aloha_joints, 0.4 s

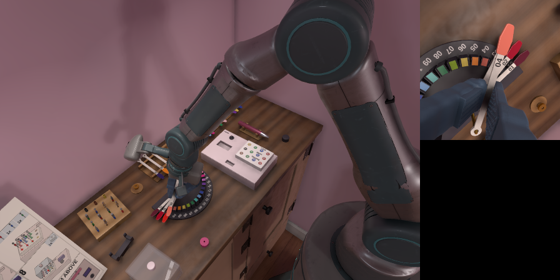R joints -17 27 120 15 18 60, 527 174 66, 23 16 -96, 81 52 28, 7. Torso joints 217. Camera 112 413 768, 49 -48 -73, -74 -67 -6
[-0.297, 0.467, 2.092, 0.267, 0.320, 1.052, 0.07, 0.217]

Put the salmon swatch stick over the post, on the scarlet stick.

[-0.298, 0.475, 2.096, 0.277, 0.307, 1.043, 0.05, 0.217]
